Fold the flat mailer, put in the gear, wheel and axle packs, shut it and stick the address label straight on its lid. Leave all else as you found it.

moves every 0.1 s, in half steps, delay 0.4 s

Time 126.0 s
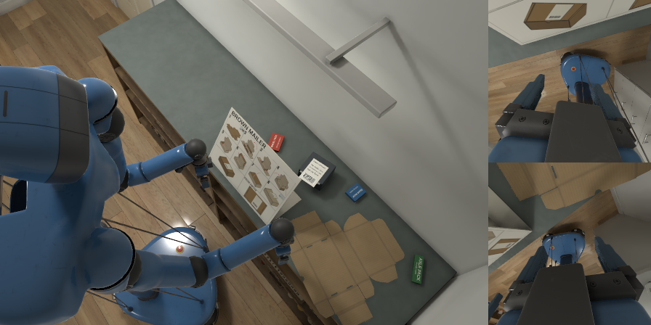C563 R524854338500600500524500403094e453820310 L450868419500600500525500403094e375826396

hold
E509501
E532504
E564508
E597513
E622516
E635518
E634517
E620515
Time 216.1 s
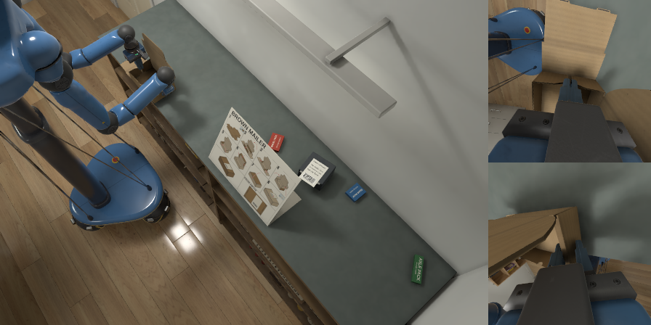C563 R392879538473591532559542431023e349837466 L359881577501600500577499564002e286837547

R504504498481500482492
R506502499480500484493
R507502498481500485494
R505502497487500490494
R504500498495500496494
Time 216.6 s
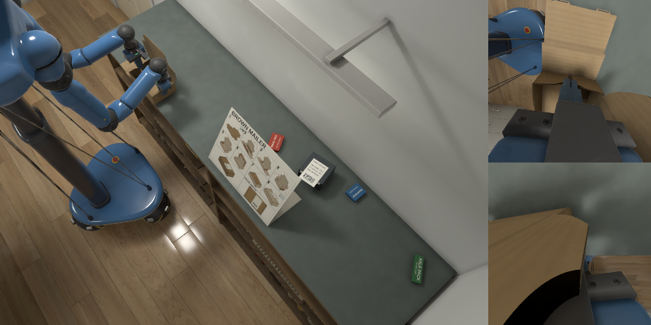C563 R393881537491599511564515425013e349837469 L359881577501600500577499564002e286837547

hold
R502502497
hold
hold
hold
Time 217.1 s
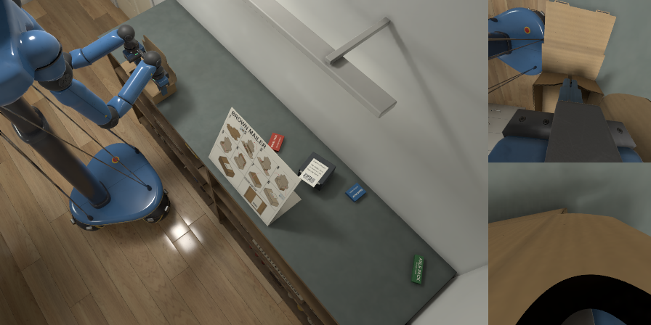C563 R393881537500600500565500424011e349836472 L359881577501600500577499564002e286837547

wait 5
R503500500498500499519
hold
hold
R503502500500500500500
hold
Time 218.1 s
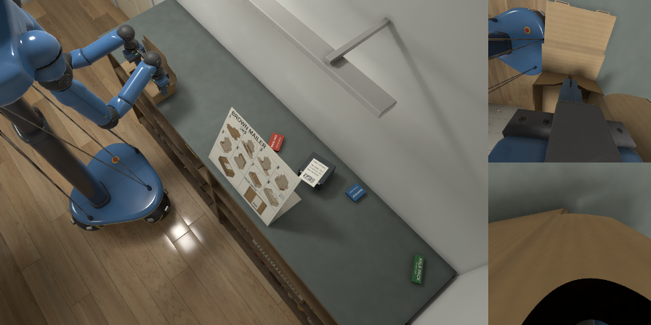C563 R393881537500600500565500424011e349836472 L359881577501600500577499564002e286837547

R500512500
R499522502
R500520500
hold
hold
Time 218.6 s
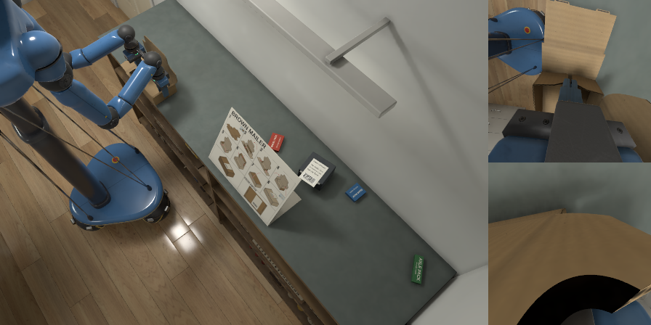C563 R394881536500600500565500424030e349836471 L360881577501600500577499564002e286837547

hold
R502502501500500500540
R502502501500500500540
R502502501500500500540
R502502501500500500540
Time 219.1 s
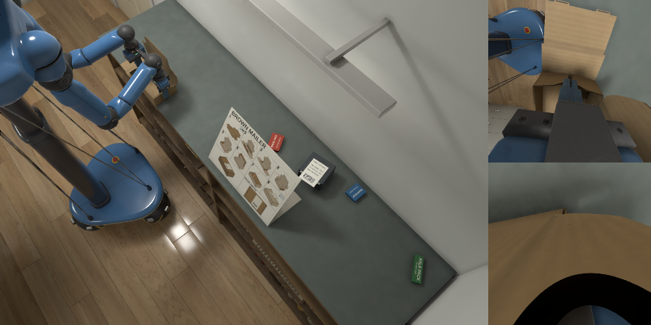C563 R393884536500600500565500424030e349836471 L359881577501600500577499564002e286837547

R503502500500500500540
R500500500500500500536
R500500500
hold
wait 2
R502498501503500505500
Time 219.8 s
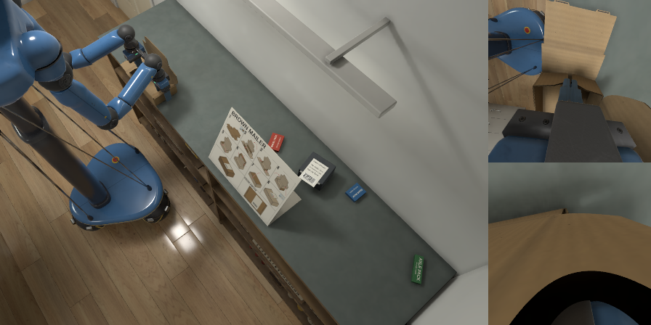C563 R393884536500600500565500424080e349836471 L359881577501600500577499564002e286837547

R502492501514500514500
R503488500524500519500
R503488500524500521500
R503486500524500521500
R502484501525500523500
R499482504525500523500
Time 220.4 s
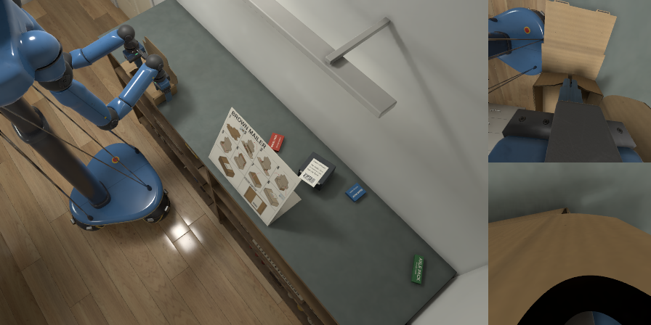C563 R393883536493599508565510424080e349837469 L359881577501600500577499564002e286837547

R497482508524500521500
R489484514518500516480
R477488525511500509500
R479496527503500502465
R494504511498500499500
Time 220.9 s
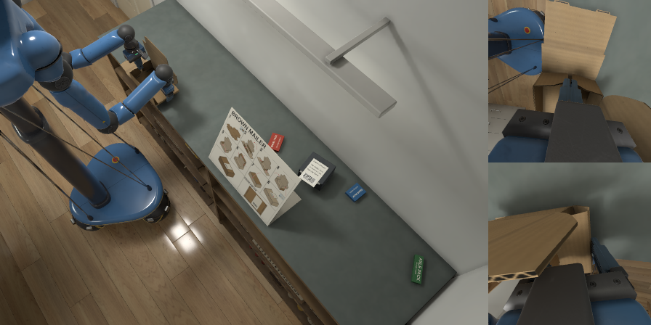C563 R393878536473591531559541431080e350837466 L359881577501600500577499564002e286837547

R505508497497500498460
R509510492495500496461
R509510492495500496470
R507510495497500498500
R504510498494500495492
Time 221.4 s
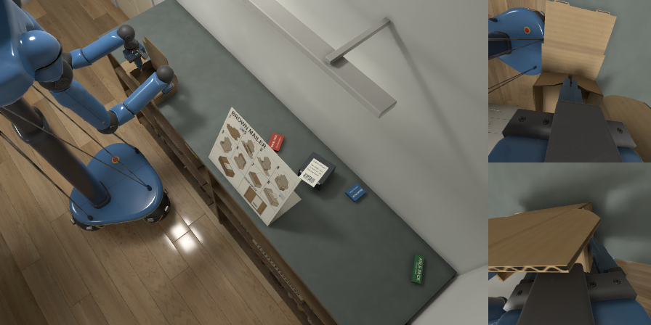C563 R390877540469588537557548433062e350837466 L359881577501600500577499564002e286837547

R504508498484500488500
R503506500478500483490
R503506500478500480500
R502506501479500481493
R503504500478500483494
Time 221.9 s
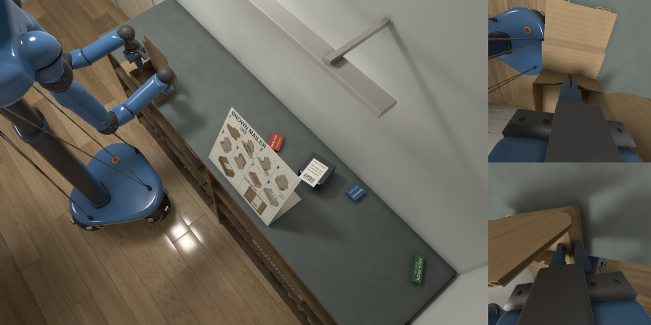C563 R392879537474591531559541430020e349837466 L360881577501600500577499564002e286837547

R503504500478500483494
R503504500478500480494
R504506498482500484494
R504506498491500493500
hold
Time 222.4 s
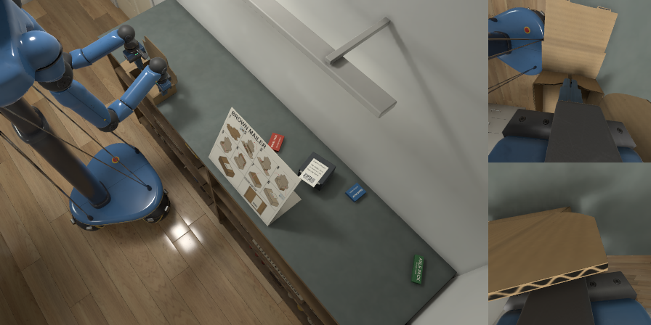C563 R393880537491599510564514425012e349836470 L360881577501600501577499564002e286837547

hold
hold
hold
hold
hold
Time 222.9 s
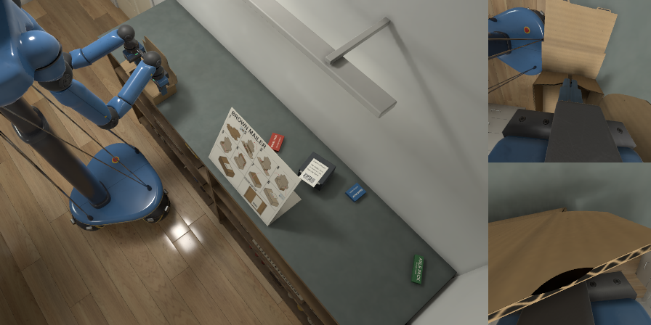C563 R393880537500600501565501424012e349836471 L359881577501600500577499564002e286837547

hold
hold
hold
R504506498496500499519
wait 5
R503506500
R503518500
R500524500
R500516500
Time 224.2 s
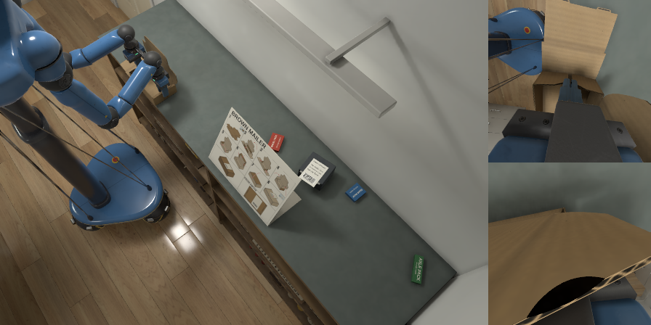C563 R393881536500600500565500424031e349836472 L359881577501600500577499564002e286837547

hold
hold
R503502500500500500540
R503502500500500500540
R502502501500500500540
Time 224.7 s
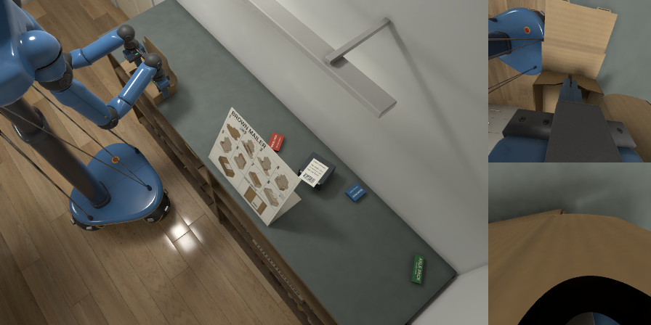C563 R393884536500600500565500424031e349836471 L359881577501600500577499564002e286837547

R502502501500500500540
R502500501500500500540
R502500501500500500530
hold
hold
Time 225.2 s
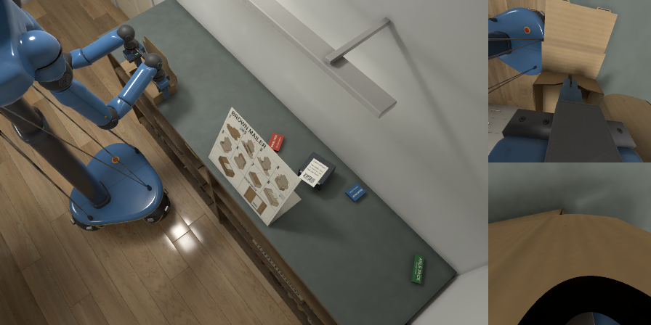C563 R393884536500600500565500424050e349836471 L359881577501600500577499564002e286837547

hold
R500496500508500506500
R503490500519500518500
R504488498524500521500
R503488500525500523500
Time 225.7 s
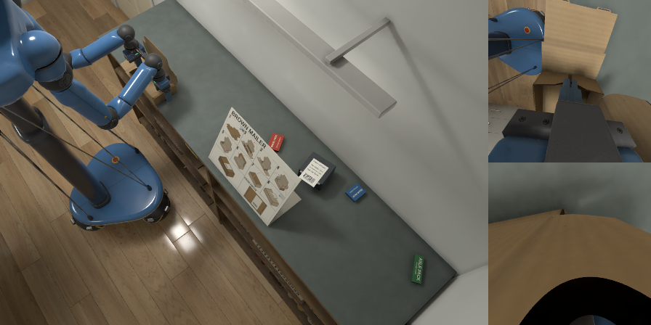C563 R393884536500600500565500424080e349836471 L359881577501600500577499564002e286837547

R502486501525500523500
R500482503525500520500
R496482505525500520500
R494480508522500520479
R485482519514500514500
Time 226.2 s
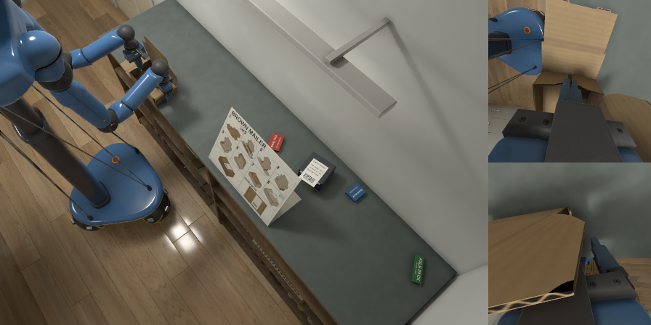C563 R394880536481596522562529427080e349837467 L359881577501600500577499564002e286837547

R476488530507500508464
hold
R500504503498500499460
R508510493495500496471
R508510493495500496479
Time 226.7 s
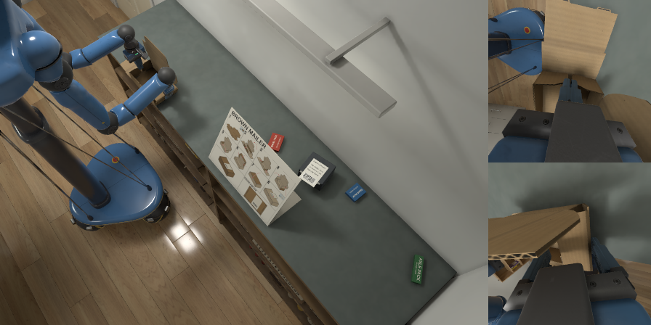C563 R390876540468587537557549434074e350837466 L359881577501600500577499564002e286837547

R505510497495500496500
R507512495495500496494
R507510495489500491500
R504506498482500484490
R503504500479500481500
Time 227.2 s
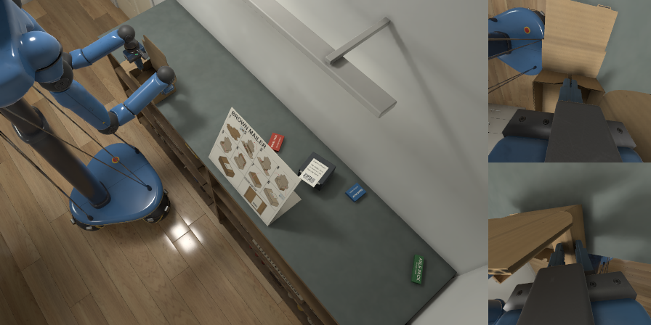C563 R392877538471589534558545432025e350837466 L360881577501600500577499564002e286837547

R503506500478500483493
R503506500476500481494
R503506500478500480495
R504508498478500483495
R505508497478500483495
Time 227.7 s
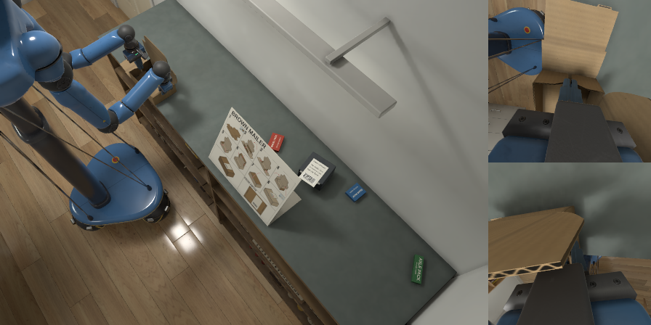C563 R393879537484597519563525426011e349837468 L360881577501600500577499564002e286837547

R507508495484500488500
hold
hold
hold
hold
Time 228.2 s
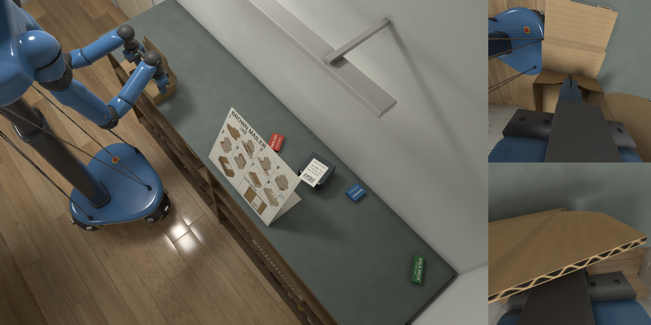C563 R393879537499600501565502424010e349836472 L359881577501600500577499564002e286837547

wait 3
R500506500497500498510
R496504505495500496511
R496508505487500490500
R498510503478500483505
R499512502475500480500
R503512500478500480490
R505508497487500487490
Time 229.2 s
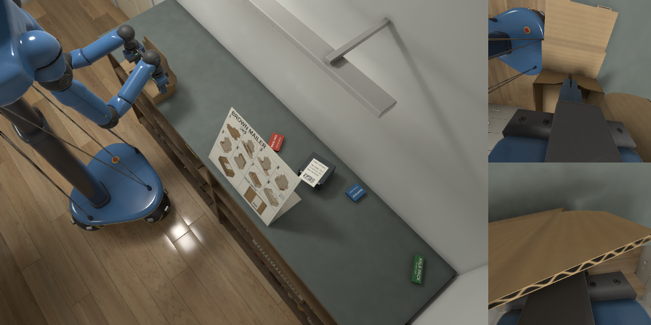C563 R392879537501600499565498424021e349836473 L359881577501600500577499564002e286837547

R507504495495500496490
hold
R504504498500502503492
R502502501510500510492
R502502501519500518492
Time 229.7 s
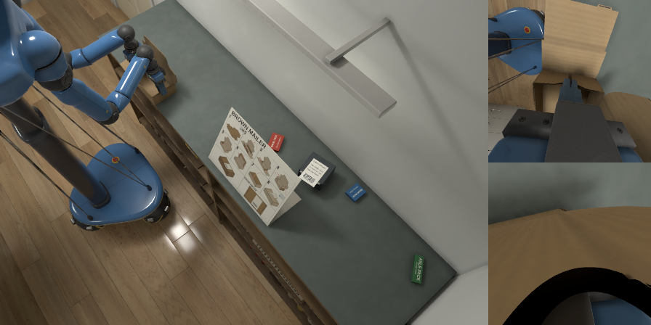C563 R392881537516597482563475426019e349835477 L359881577501600500577499564002e286837547

R500500503522500520500
R500500503522500517495
R500500503514500511495
hold
hold
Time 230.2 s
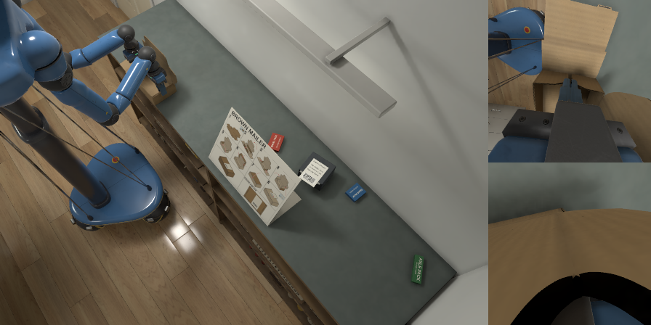C563 R393881537507599491564489424010e349836473 L359881577501600500577499564002e286837547

R500510503
R500518503500500500505
R500526503
R499536502
R500542500
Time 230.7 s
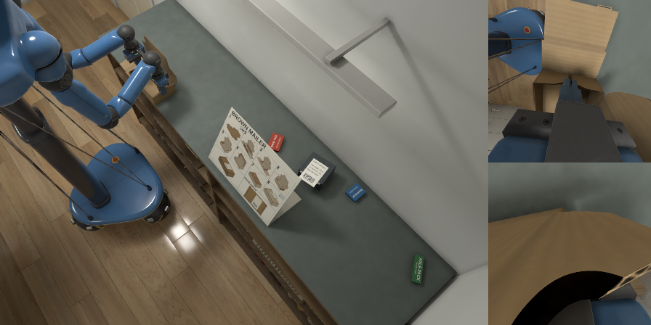C563 R392881537500600500565500424008e349836472 L359881577501600500577499564002e286837547

R500540500500500503505
R500532500
hold
R500530500
hold
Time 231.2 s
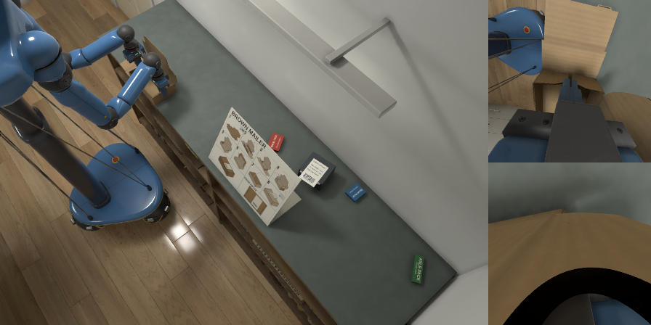C563 R393884537501600500565500424010e349836471 L359881577501600501577498564002e286837547

R500528500499500502490 L497508500498502503535
R500516500 L489482501497504500500
R500504500 L480458502498506496528
R500500500 L478462508498514486500
L476482511497522478511
L474494510497524475500
L474496510499526476494
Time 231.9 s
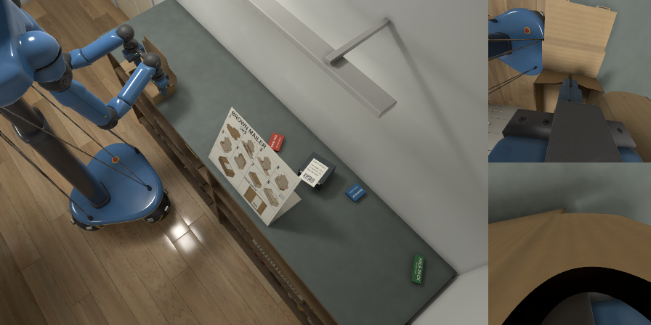C563 R393884537501600500565499424010e349837471 L358878577502600500578498563004e284837546

L477496513499526476500
L479496514497526478495
L479498517499528479500
L481500518499528479500
L484502520499530482500
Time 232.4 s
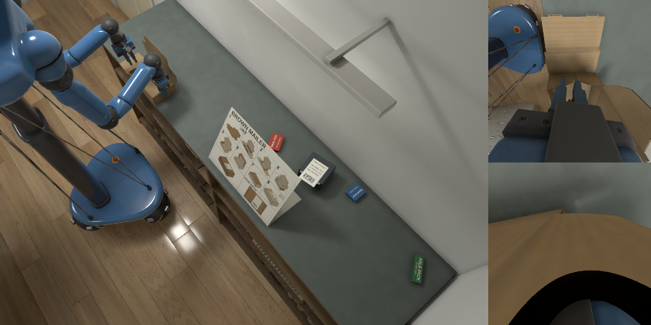C563 R392884537500600500565500424010e349836471 L351874580523597495587482545016e272838541

L485502522498530483497
L487502523500530484500
L487504523500532484500
L487504526500534484500
L487504526500532484500
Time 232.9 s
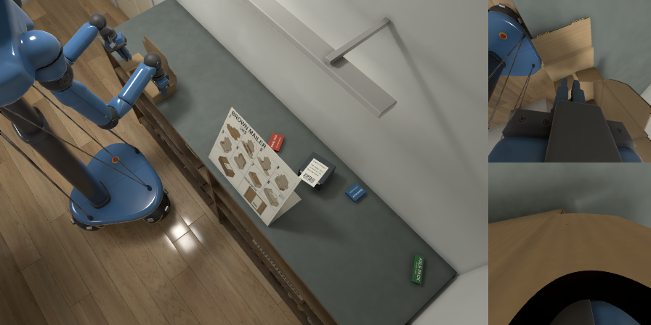C563 R393884537500600500565500424010e349836471 L346873585539591485591464521006e269838538

L489504524501532486500
L489504524501532486495
L487504526500532484500
L486506527500532484500
L483510528502532484500
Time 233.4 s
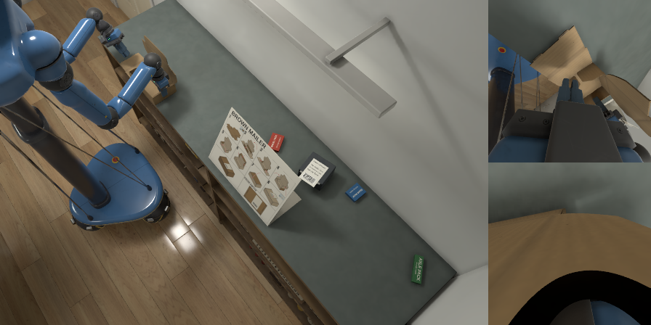C563 R393884537500600500565500424010e349836471 L342874592546584471587450493006e274838543

L482514529502530484500
L481520531504530482500
L478524531505530484500
R501500498505500507500 L478524531506530482500
R502500497511500511500 L481526528506528482500
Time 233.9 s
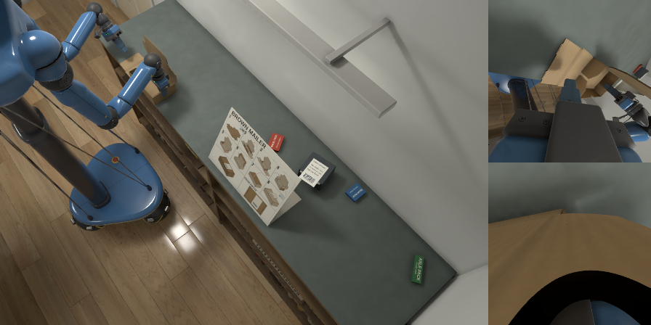C563 R393884537500600500565500424010e349836471 L338876599547577457572438468000e278837553

R504502495514500511500 L499538504504520488500
R504500495513500510500 L519548479502512494500
R502500497507500508500 L535534459501506498500
L540510453
R497502500494500495500 L533474462
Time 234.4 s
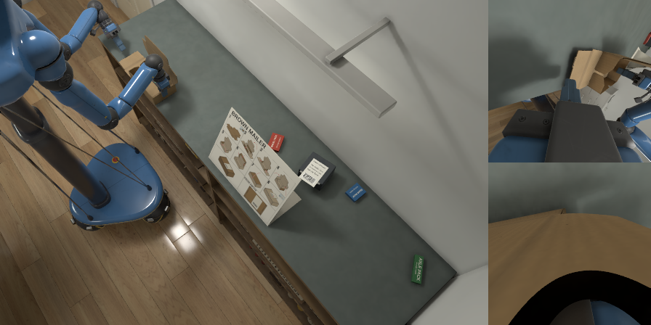C563 R393884537495600506565508424010e349837469 L333883607547571447549430449000e280835563

R496502502487502490500 L522446472
R495502503486500489500 L524436473
R496502505487500490500 L528440468500500500511
R498502503492500494500 L533448462
L539460454498500499534
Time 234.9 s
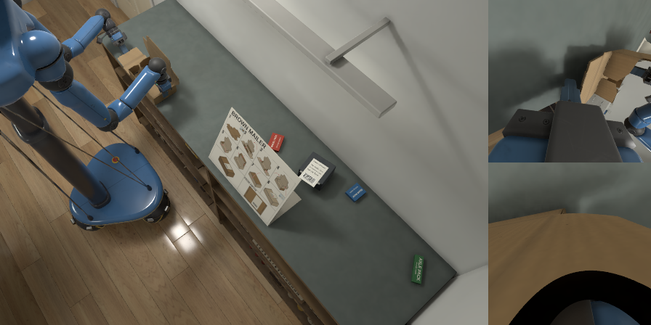C563 R393884536494600507565509424010e349837470 L342885597545571446546429446000e280836557

L544478448
L547492448500500500537
L538498456509500507500
L529502467519500515519
L523512475525500520500
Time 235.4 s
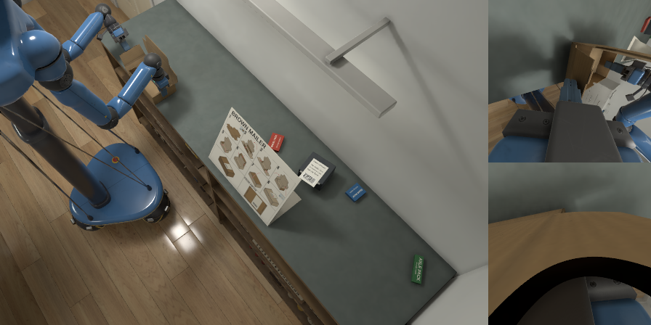C563 R392884537500600501565501424010e349836471 L351871587545571446546430446015e280837552

L519522479525500523506
L515528481525500523500
L514532486527502524497
L509534492527502524500
L505532494525500520500
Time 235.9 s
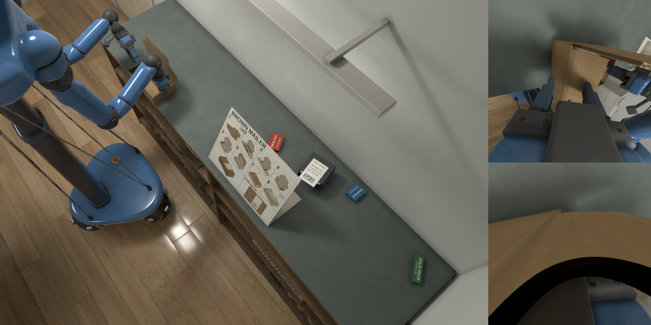C563 R393884537500600501565501424010e349836471 L359873577536584458554445436060e280838548

L502520497516500512500
L500508500
hold
hold
hold
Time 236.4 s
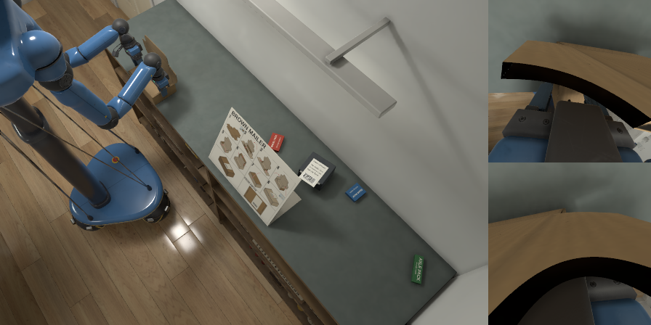C563 R393884537500600500565500424010e349836471 L362881573517596480562473426057e283837547

hold
L498512503513500510489
L495526506522500520468
L493530509524500521500
L489528514524500519460
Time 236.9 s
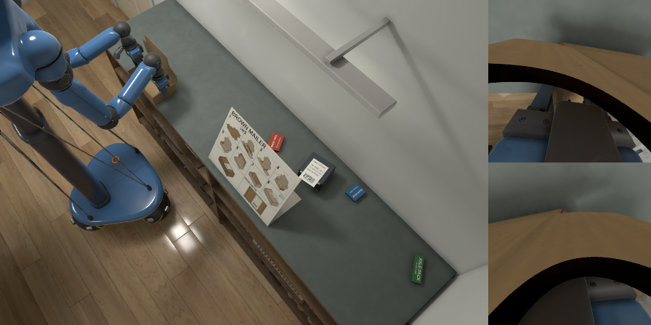C563 R392884537500600500565500424010e349836471 L362881574516597480562474426057e283837547

L489518514516500512460
L490508513505500504462
hold
hold
hold
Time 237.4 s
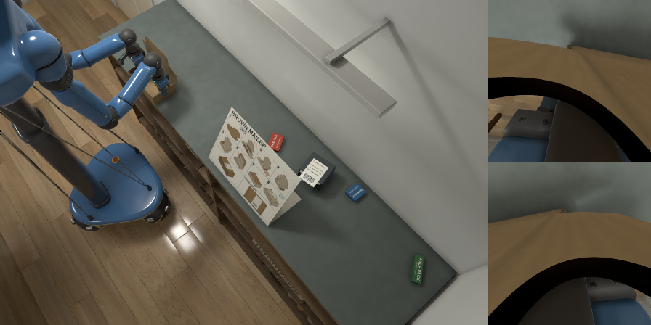C563 R392884537500600500565500424010e349836471 L360888576500600500565500424027e286837546

R500502500
hold
hold
L499504502503500502510
L500504500503500502504
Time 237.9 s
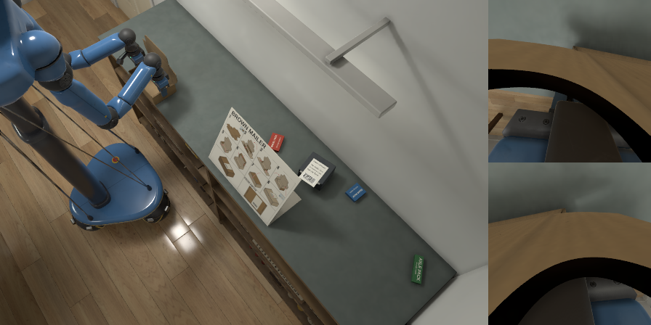C563 R392884537500600500564500424009e349836471 L359888577501600499565498424014e285837547

L500496500
L500482500
L500468500502500501494
L500464500
R500502500498500499500 L500474500506500505504
L500490500516500515500
R501502498 L500502500522500520500
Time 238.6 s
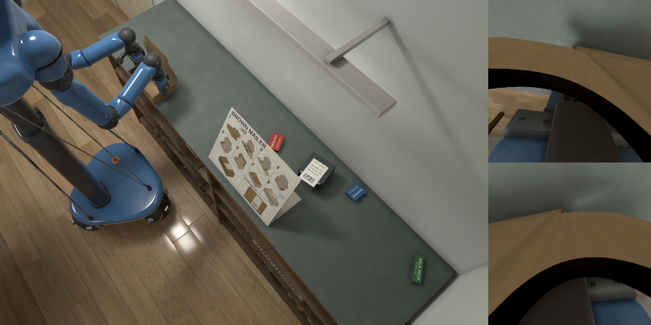C563 R392884537500600501565500424009e349836471 L359884577501600500565499424019e286837547

L503506500524500521500
L501504498519500515490
L499502502509500507490
L496502505502500501490
L498502503500500500500
